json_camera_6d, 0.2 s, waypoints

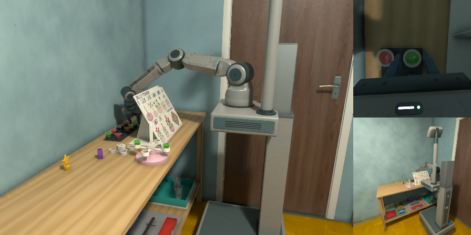R -266 29 1701, 7 75 65, 99 4 -16, 45. Base. Camera 525, 0 -96 -27
{"arm": {"position": [-0.266, 0.029, 1.701], "rotation": [0.148, -0.656, 0.740, 0.986, 0.042, -0.160], "gripper": 0.045}, "base": [0.000, 0.000, 0.000]}

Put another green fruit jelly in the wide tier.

{"arm": {"position": [-0.266, 0.029, 1.700], "rotation": [0.148, -0.656, 0.740, 0.986, 0.042, -0.160], "gripper": 0.042}, "base": [0.000, 0.000, 0.000]}
